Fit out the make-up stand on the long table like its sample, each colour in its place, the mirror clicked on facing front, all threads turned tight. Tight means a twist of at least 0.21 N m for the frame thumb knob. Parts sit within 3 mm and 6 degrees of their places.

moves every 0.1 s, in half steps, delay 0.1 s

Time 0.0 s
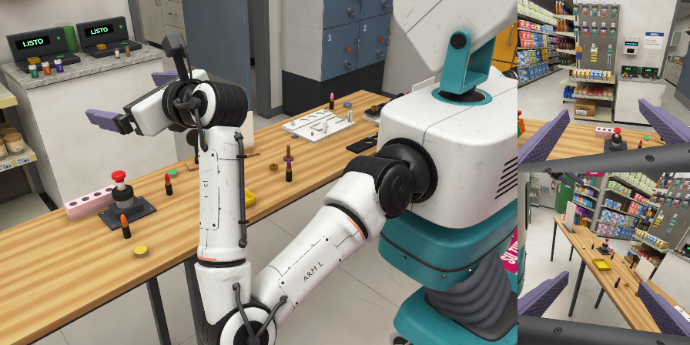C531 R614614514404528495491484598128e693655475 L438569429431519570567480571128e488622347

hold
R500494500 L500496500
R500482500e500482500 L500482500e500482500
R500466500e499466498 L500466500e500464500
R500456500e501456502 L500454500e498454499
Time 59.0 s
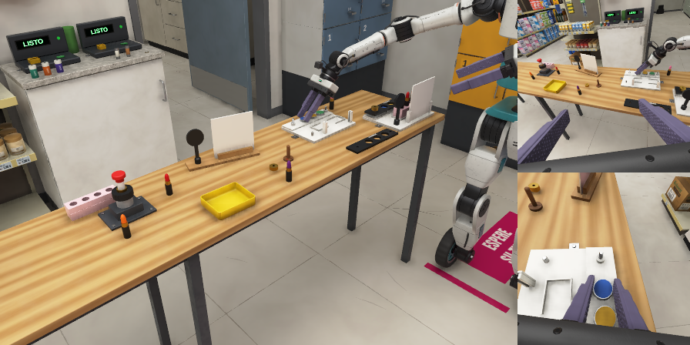C531 R537679648445578471453500588034e642606694 L630605532423550539545500589128e747608497

hold
hold
hold
hold
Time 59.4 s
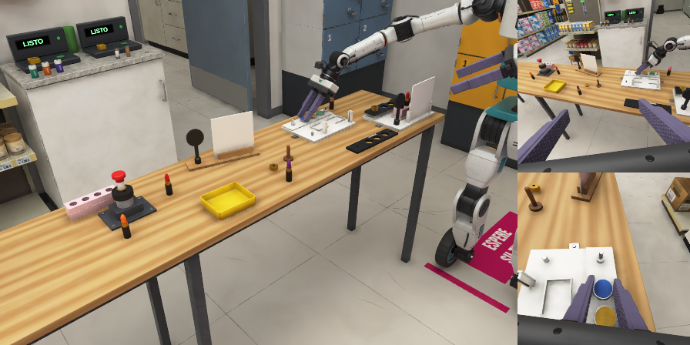C531 R537679648445578470453500588034e642606694 L630605532423550539545500589128e747608497

hold
R501498496501500498506
R507482491
R514460485500500500516
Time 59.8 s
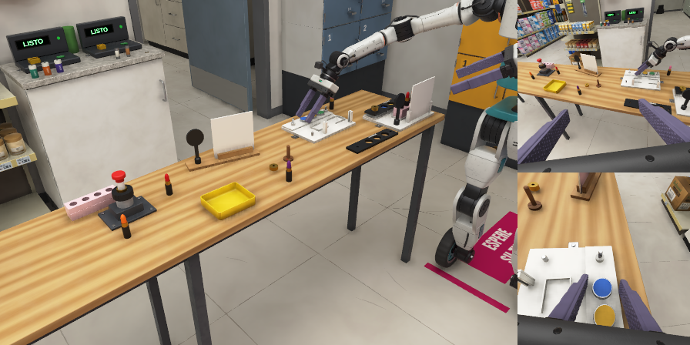C531 R538679648446579471453500588057e642606694 L630605532423550539545500589128e747608497

R534444474502496501500
R553442459501494498505
R571458445501494498500
R580476435501492498500
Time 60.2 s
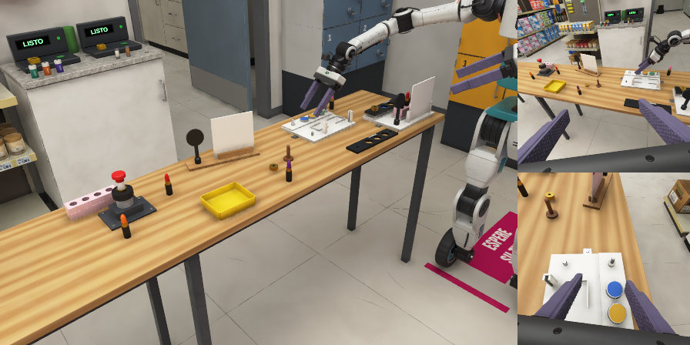C531 R543670643446579470451499587079e643597700 L630605532423550539545500589128e747608497

R586490430501492496500
R586498430501492496500
R586502430501492496500
R585502432501492498500
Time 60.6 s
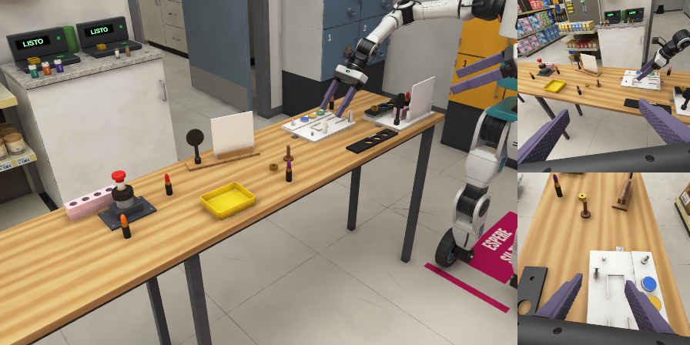C531 R564665627449580468446499584078e645592704 L630605532423550539545500589128e747608497

R586502430501492498500
R585506432501492496500
R575522438501492496500
R564538447501492498500
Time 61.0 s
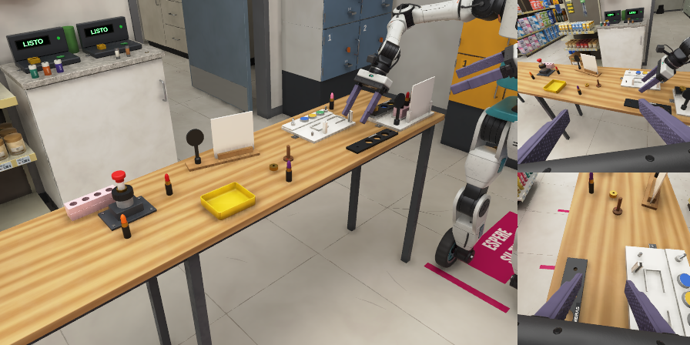C531 R583666611452581466441499581078e644597702 L630605532423550539545500589128e747608497

R548542461
R529534477501498498500
R515518490501498498500
hold
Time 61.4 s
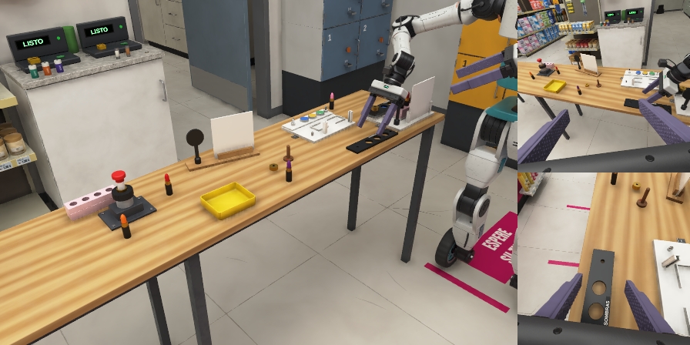C531 R594674603455582465438500579078e645607698 L630605532423550539545500589128e747608497

R500500500
hold
R499504498
R492518492
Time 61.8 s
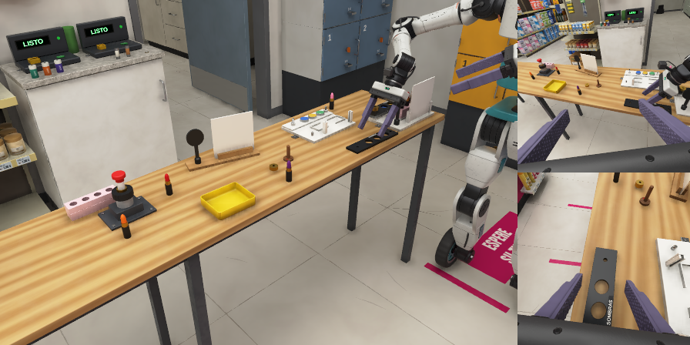C531 R595675602455582465438500578078e645607697 L630605532423550539545500589128e747608497

R485534486
R485538488
R488536491
R493522494
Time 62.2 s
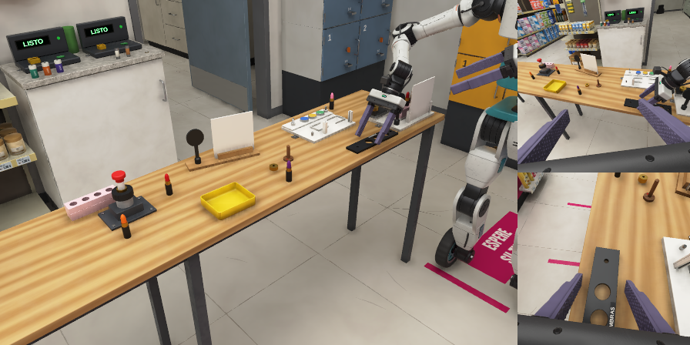C531 R592682600455582465438500578078e645613694 L630605532423550539545500589128e747608497

hold
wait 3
R500500500500500500465
hold
hold
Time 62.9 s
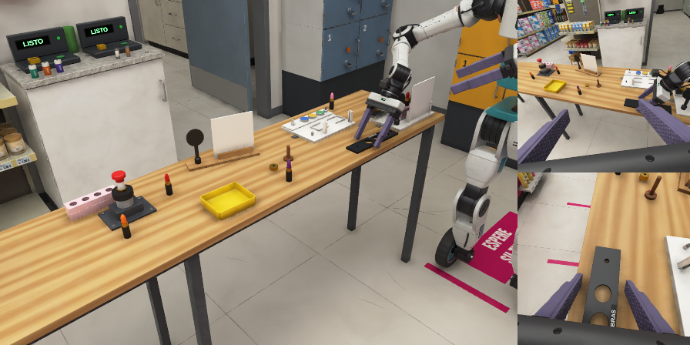C531 R591684599455582465438500578078e646615693 L630605532423550539545500589128e747608497

hold
hold
hold
R500492500
R500478500
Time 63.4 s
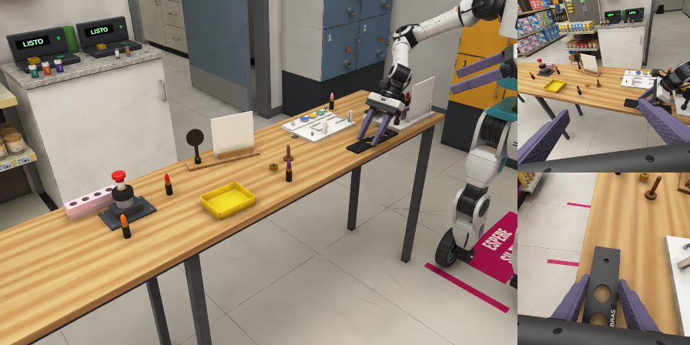C531 R591684599455582465438500578053e646615693 L630605532423550539545500589128e747608497

R499462502
R499452502
R500454500
R500464500
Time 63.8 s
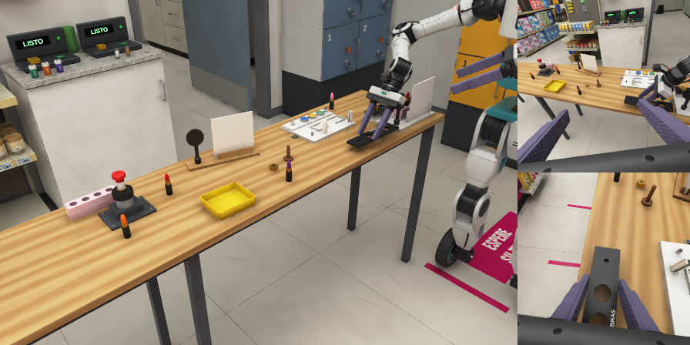C531 R591676599455582465438500578053e644611694 L630605532423550539545500589128e747608497

R500478500
R500490500
hold
hold
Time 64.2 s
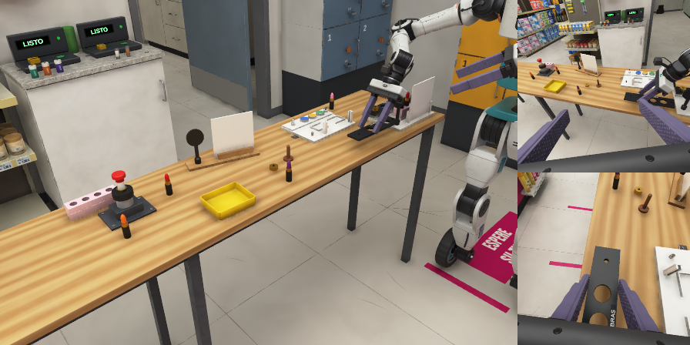C531 R591671599455582465438500578053e644609695 L630605532423550539545500589128e747608497

hold
B504500500
B516500500
B532500500
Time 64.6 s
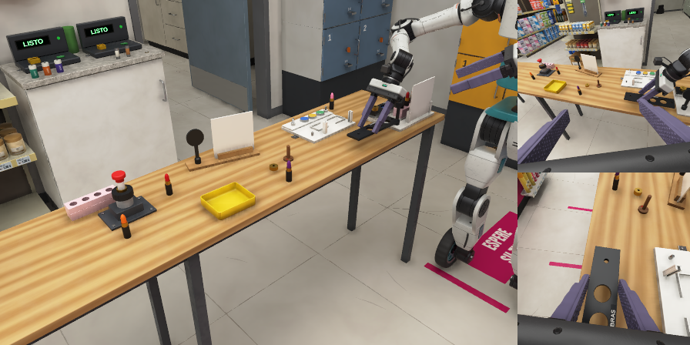C531 R591671599455582465438500578053e643609694 L630605532423550539545500589128e746608496

B543500501
B547500501
B542500500
B529500500
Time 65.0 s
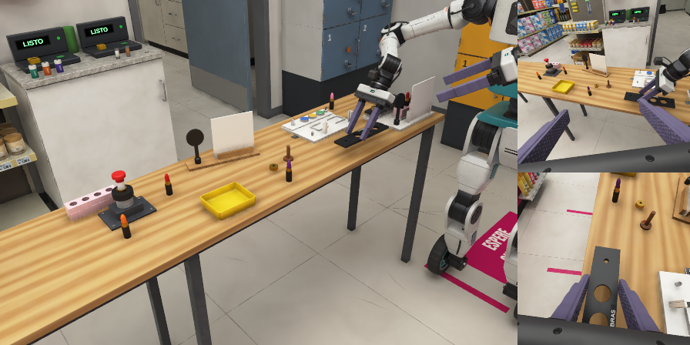C531 R576671586455582465438500578053e630609683 L615605518423550539545500589128e734608485

B512500500
R503496503498500501500
hold
hold
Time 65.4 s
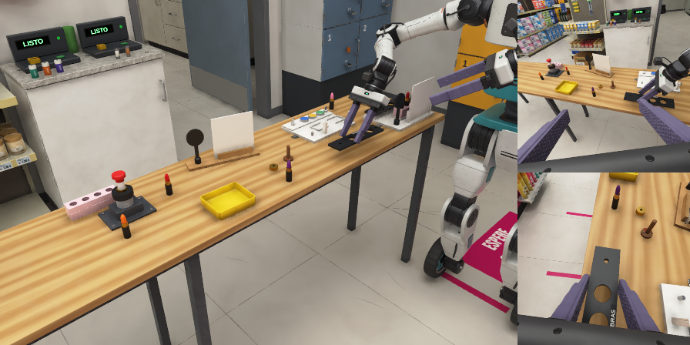C531 R572671583455582464438500578053e624609678 L611605515423550539545500589128e728608480

hold
hold
hold
hold
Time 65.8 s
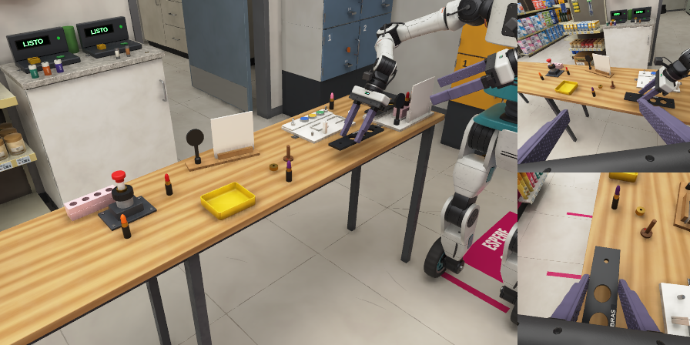C531 R572671583455582464438500578053e625609679 L611605515423550539545500589128e728608480

hold
R492484514
R483468531
R471464552
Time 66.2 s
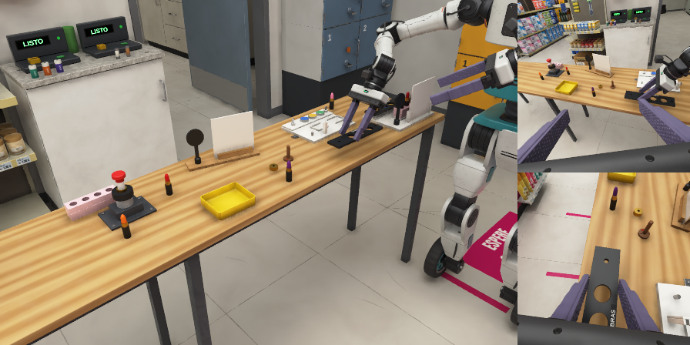C531 R571669585455582464438500578053e625607679 L611605515423550539545500589128e728608480

R460470572
R452482584500498500500
R448494590
R447500593
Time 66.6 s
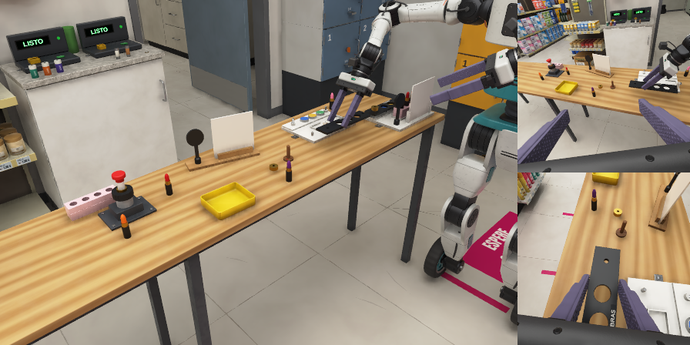C531 R562664601455582463437500578053e626590688 L611605515423550539545500589128e728608480

R447500593502500499500
R447498593
R447498593502500501500
R447498593
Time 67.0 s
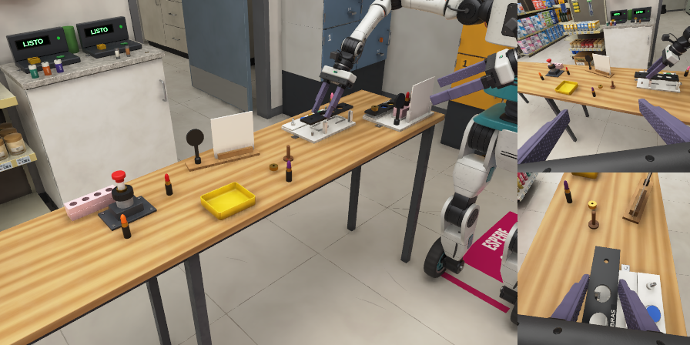C531 R550664622456582464437500578053e628573691 L611605515423550539545500589128e728608480

R448500591
R451502586
R459510574500498500500
R475524545
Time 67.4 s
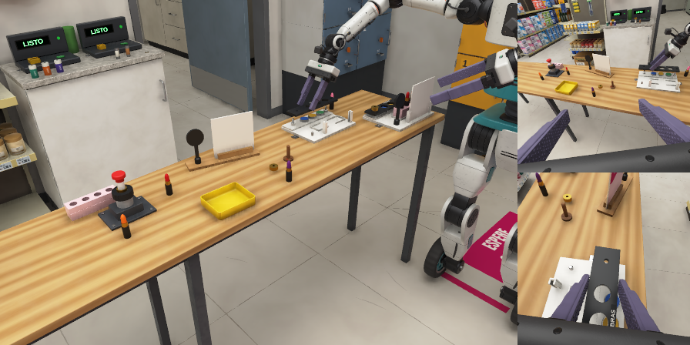C531 R538664642456582464437500578053e629572692 L611605515423550539545500589128e728608480

R491534516
R499524502
R502506501502500501500
hold
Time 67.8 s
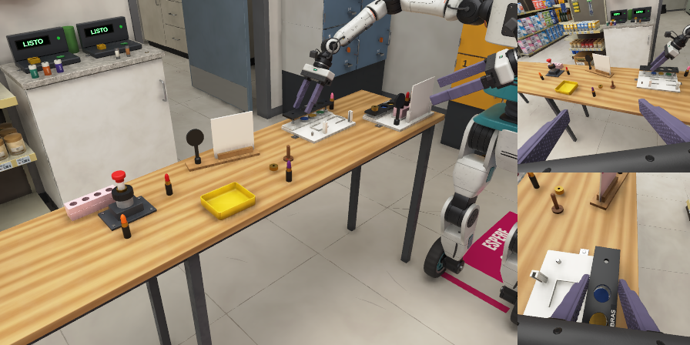C531 R536669646456582464436500577053e628577691 L611605515423550539545500589128e728608480

hold
R501506498
R500512500
R500514500
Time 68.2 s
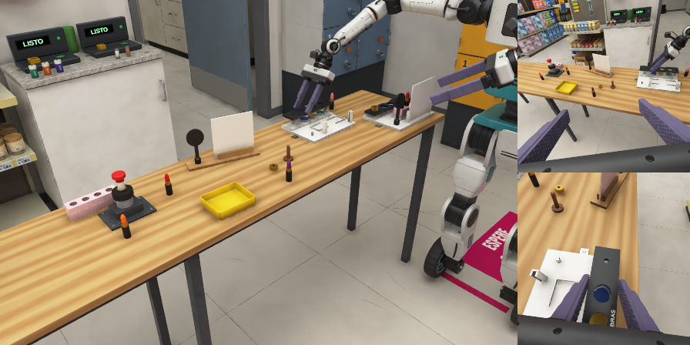C531 R536670646456582464436499577053e628577691 L611605515423550539545500589128e728608480

R500512500
R500514500
R500518500
R500522500
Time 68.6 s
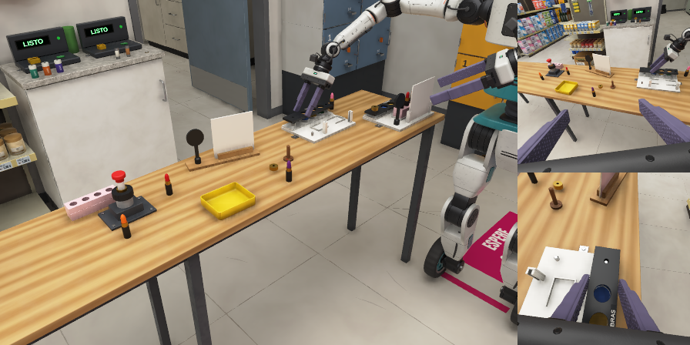C531 R536673646456582464436499577053e628580691 L611605515423550539545500589128e728608480

R500522500
R500514500
hold
hold
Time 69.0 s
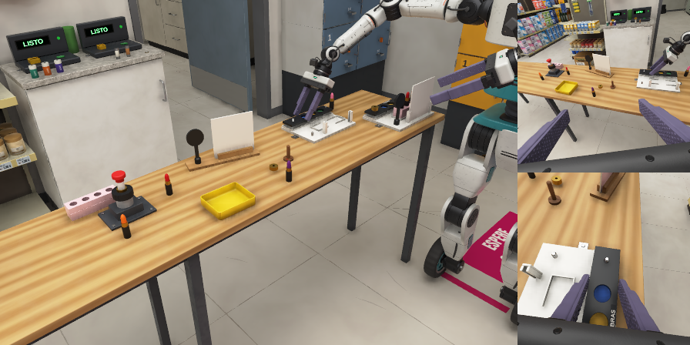C531 R536677646456582464436499577053e627583690 L611605515423550539545500589128e728608480

R500502500498500499517
hold
R500502500500500500500
hold
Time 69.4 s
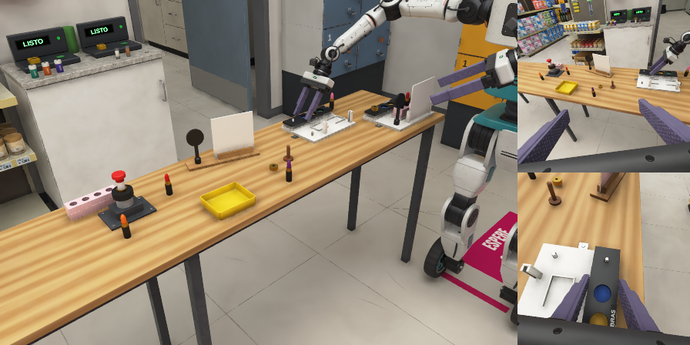C531 R536677646456582463436500577053e627583690 L611605515423550539545500589128e728608480

hold
hold
R503488497
R507472491503498497500
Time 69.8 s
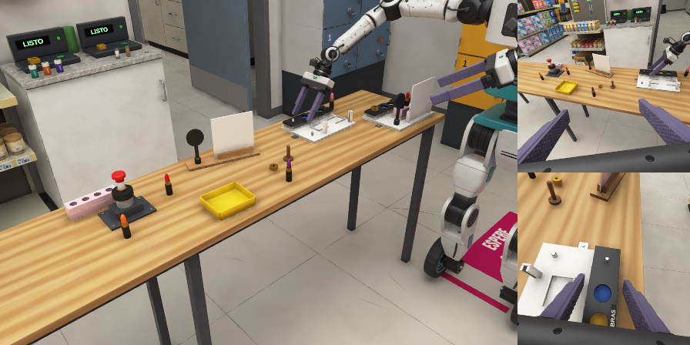C531 R536677646456582464436500577070e627583690 L611605515423550539545500589128e728608480

R515458477507492491500
R528452458512488487500
R540460447517484482500
R543476441522482481500
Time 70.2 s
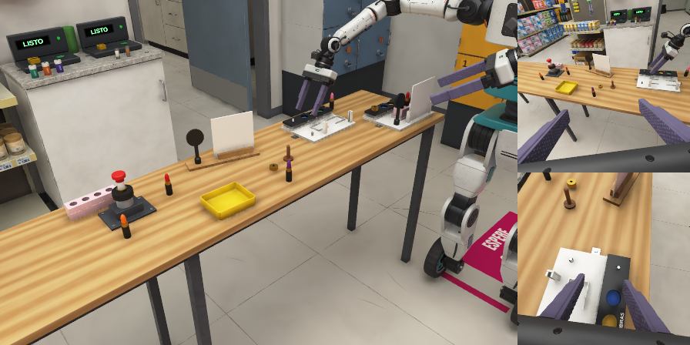C531 R541668639465588467431499572070e628579691 L611605515423550539545500589128e728608480

R544490439524482482500
R542494439524482482500
R544494439524480482500
R544494439524480482500
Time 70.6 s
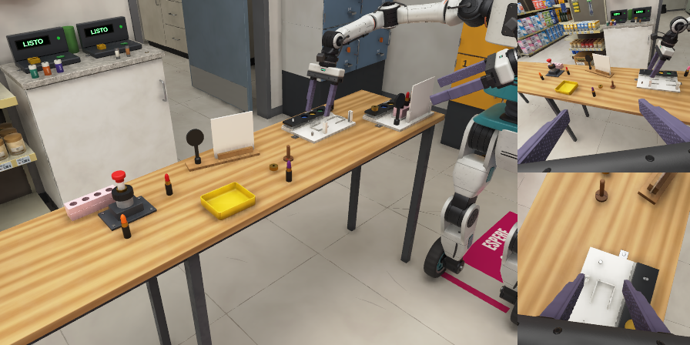C531 R551665625481596479421498562070e624590686 L611605515423550539545500589128e728608480

R543496443524482482500
R539496449521484483500
R533494457518486486500
R525496470513490489500
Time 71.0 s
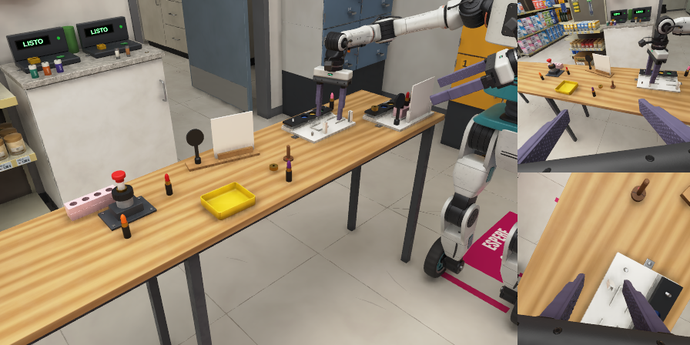C531 R560664613496600494413499550070e617601671 L611605515423550539545500589128e728608480

R515498481508494492500
R507500491
hold
hold
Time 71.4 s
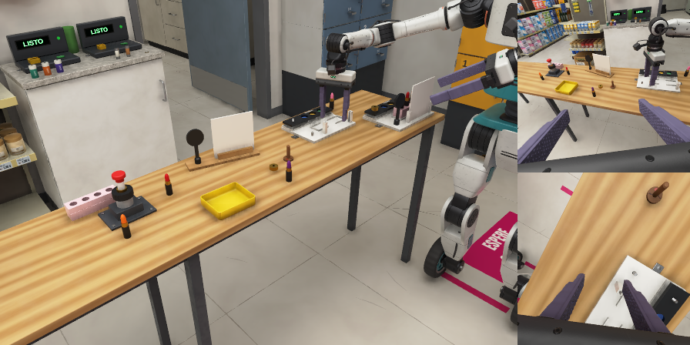C531 R562663609500600500412500547070e614603664 L611605515423550539545500589128e728608480

hold
B506500500
B516500499
B528500499
B539500498
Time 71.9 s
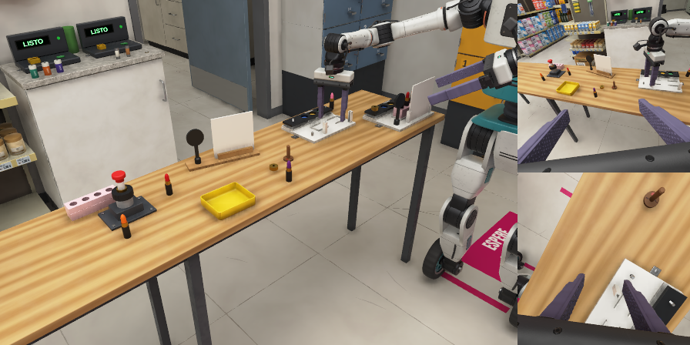C531 R559663607500600500412500547070e612603662 L608604513423550539545500589128e726608478

B549500498
B556500498
B560500498
B562500497
